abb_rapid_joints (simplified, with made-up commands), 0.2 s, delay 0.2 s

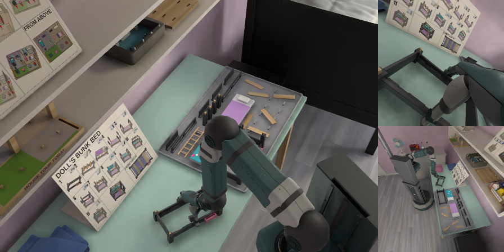R joints 77 63 121 -42 12, 183 -428 37, 12 1 -99, 7 -100 -1, 96, tips 16 -17 121, 21 110 122, 4 108 126. Torso joints 757. Base. Camera 582 328 1508, -31 -58 -75, -87 48 -1
MoveAbsJ [76.7,63.5,121.4,-42.1,11.9], v10, fine, tool0;
g_MoveTo 96.0;
Set_thumb [15.7,-16.7,121.2];
Set_index [20.8,110.3,122.0];
Set_middle [4.1,108.1,125.5];
Set_torso [757.1];
Set_base [0.0,0.0,0.0];

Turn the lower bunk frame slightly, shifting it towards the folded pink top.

MoveAbsJ [76.8,64.1,120.9,-42.0,11.5], v20, fine, tool0;
g_MoveTo 95.6;
Set_thumb [15.7,-13.8,121.7];
Set_index [21.0,106.3,123.0];
Set_middle [4.5,105.7,125.5];
